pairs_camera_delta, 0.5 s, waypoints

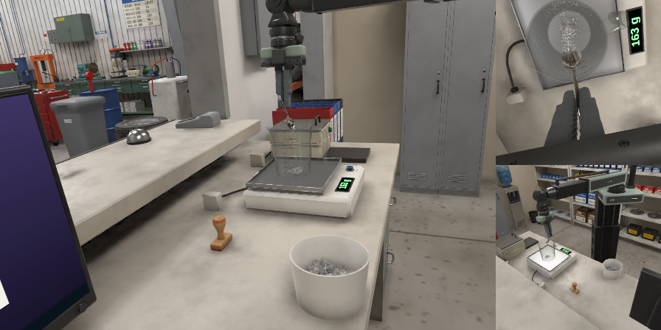R 98 -167 1009, 4 98 19, 91 4 -41, 6. Camera 450, -9 -95 -30

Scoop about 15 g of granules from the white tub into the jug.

position x=+8 y=-35 z=+15 rotation rx=-18.6 ry=-1.0 rz=+8.3 grip=-6
